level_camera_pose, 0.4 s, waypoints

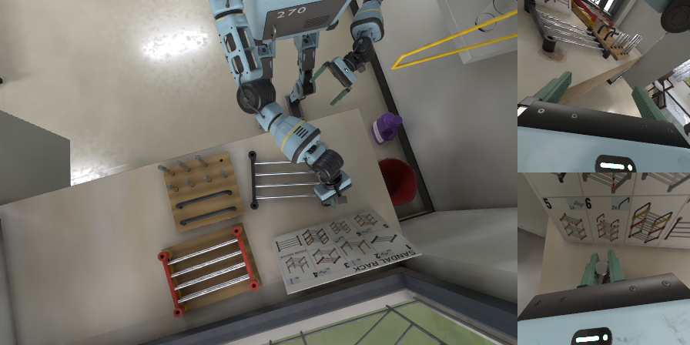R 264 1040 63, 31 81 -49, -85 0 -53, 17. L 241 1078 492, -70 24 -67, -71 -38 60, 110. Base. Camera 1190, -1 99 16, 100 1 0
R566760266531581451415500447017 L560770373430524433429462560110 B500500500

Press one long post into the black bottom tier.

R566761265530582451415500447044 L561769372
